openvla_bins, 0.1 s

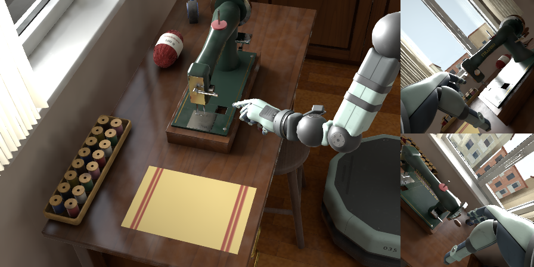R 232 -441 1413, 6 67 74, -95 -18 24, 81, tips 13 -10 103, 18 89 104, 3 90 105, -11 90 102. L 123 -37 1293, -32 24 92, 75 66 8, 61, tips 13 11 103, 13 -89 104, 5 -37 62, -8 -34 55. Camera 1109, -6 -68 -73

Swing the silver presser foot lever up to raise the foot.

128 128 128 128 128 128 255 128 128 128 128 128 128 128 128 128 128 128 128 125 131 134 132 127 131 192 128 128 128 128 128 128 128 128 128 128 128 128
